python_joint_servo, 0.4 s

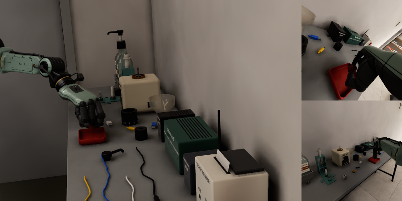R joints 64 -10 99 -12 -40 16, 277 -437 41, 6 -22 -97, 26 -94 23, 13, tips 23 34 129, 24 77 131, 8 54 76, -14 51 68. Torso joints 735. Camera -233 -1767 528, 47 84 -27, 86 -50 -6
arm.servo_j([1.124, -0.173, 1.720, -0.213, -0.693, 0.280])
arm.gripper.move(0.013)
arm.move_thumb(0.023, 0.034, 0.129)
arm.move_index(0.024, 0.077, 0.131)
arm.move_middle(0.008, 0.054, 0.076)
arm.move_ring(-0.014, 0.051, 0.068)
torso.move(0.735)

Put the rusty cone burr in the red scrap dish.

arm.servo_j([1.121, -0.170, 1.685, -0.226, -0.663, 0.296])
arm.gripper.move(0.000)
arm.move_thumb(0.023, 0.043, 0.125)
arm.move_index(0.026, 0.066, 0.126)
arm.move_ring(-0.014, 0.050, 0.069)
